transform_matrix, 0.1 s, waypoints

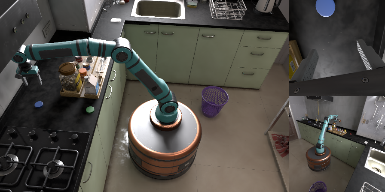R -200 834 947, 1 0 -100, -22 98 0, 74. Base. Camera -1121 21 1953, 68 9 -73, 15 -99 2
matrix: -0.975 -0.221 0.005 -0.200 -0.221 0.975 0.002 0.834 -0.006 0.001 -1.000 0.947; gripper: 0.074
base: 0.000 0.000 0.000

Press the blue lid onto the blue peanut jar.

matrix: -0.948 -0.317 -0.002 -0.267 -0.317 0.948 -0.002 0.807 0.002 -0.001 -1.000 0.892
base: 0.000 0.000 -0.001
